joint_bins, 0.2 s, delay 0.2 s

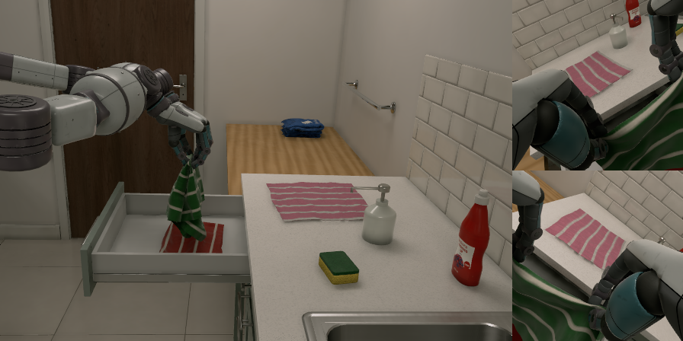R joints 101 43 -84 110 46 -77 71, 757 -103 1070, 7 0 -100, 100 -2 7, 0, tips 22 49 151, 30 69 154, 6 71 153. L joints 87 42 -70 102 55 -58 47, 785 54 1041, 3 -23 -97, -95 31 -10, 1, tips 22 -49 152, 30 -69 154, 6 -72 154. Torso joints 508. Base. Camera 635 -1399 1503, 22 92 -33, 97 -22 5

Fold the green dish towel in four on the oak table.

131 127 130 129 133 124 128 1 128 128 128 128 128 128 128 128 128 119 133 134 126 147 146 123 0 128 128 128 128 128 128 128 128 128 127 128 128 128
